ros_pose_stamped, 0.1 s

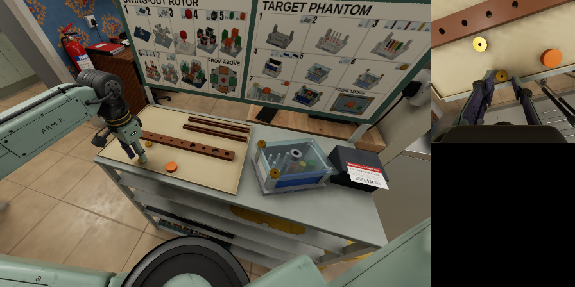R 657 71 914, 0 0 -100, -84 -54 0, 36. Base. Head -23 47. Camera 229 -31 1347, 63 -27 -73, -39 -92 0
pose: {position: {x: 0.6565, y: 0.0707, z: 0.9137}, orientation: {x: -0.879, y: 0.477, z: -0.002, w: 0.001}}
gripper: {position: 0.0362}
base: {forward: 0.0000, left: 0.0000, turn_left: 0.000}
head: {pan: -0.401, tilt: 0.821}

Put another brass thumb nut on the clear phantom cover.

pose: {position: {x: 0.6571, y: 0.0710, z: 0.9111}, orientation: {x: -0.879, y: 0.478, z: -0.002, w: 0.001}}
